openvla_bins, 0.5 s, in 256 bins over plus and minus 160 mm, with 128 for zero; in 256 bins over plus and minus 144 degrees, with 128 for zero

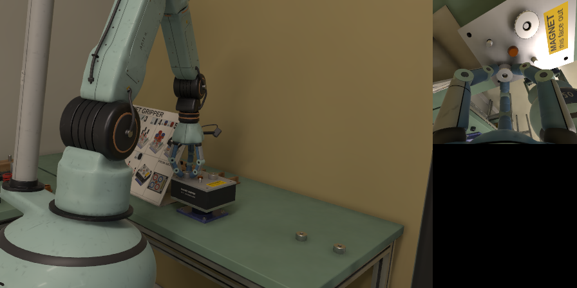R -85 82 1226, -4 97 22, -14 22 -97, 23, tips 0 -20 147, 17 10 146, -17 10 147. Base. Camera 472, 5 -98 -22

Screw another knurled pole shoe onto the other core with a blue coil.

128 126 128 129 101 122 61 128 118 131 138 133 131 118 135 131 128 128 128
